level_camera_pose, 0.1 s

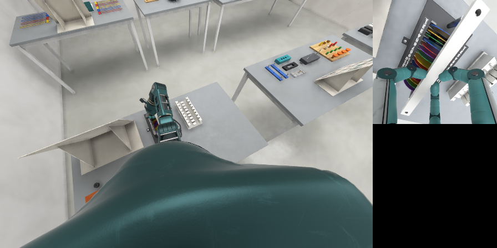R -194 739 441, 6 100 5, 88 -8 47, 22, tips 0 -26 136, 15 8 135, -13 7 137. Base. Camera 1674, 0 89 45, 100 0 0
R452685360506600505588492547022t500500500i500500500m500500500 B500500500

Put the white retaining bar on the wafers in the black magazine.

R452687360506600505588492547007t500509495i500495498m505493495
